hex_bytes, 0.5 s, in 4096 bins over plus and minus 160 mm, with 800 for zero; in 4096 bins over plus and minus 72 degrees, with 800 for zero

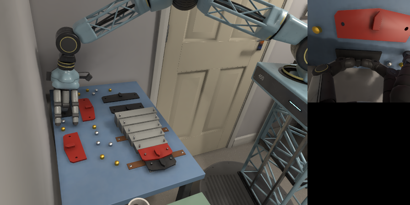R -313 544 750, -14 99 -7, 42 0 -91, 13, tips 0 -21 157, 30 122 159, 0 16 159, -30 122 158. Camera 555, 6 54 84, 99 -11 0

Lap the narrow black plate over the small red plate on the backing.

809806834800800800FFF8008517D18007BB8448007637AB8007BA842
